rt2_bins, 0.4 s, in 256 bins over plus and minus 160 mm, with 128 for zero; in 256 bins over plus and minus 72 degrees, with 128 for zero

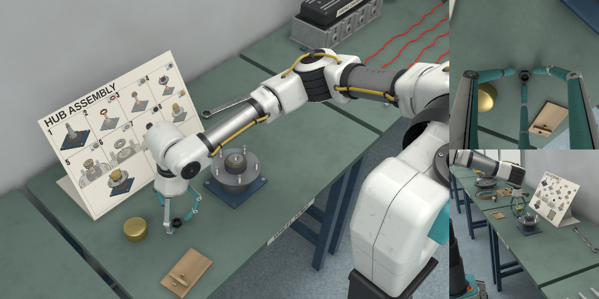R 520 80 13, 0 0 -100, -100 -9 0, 40, tips 0 -27 199, 23 13 199, -23 13 199. Base. Camera -103 490 1043, 51 -48 -72, -68 -73 0

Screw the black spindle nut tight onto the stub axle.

0 128 128 128 128 128 128 209 128 131 128 124 126 128 131 126 128 128 128 128
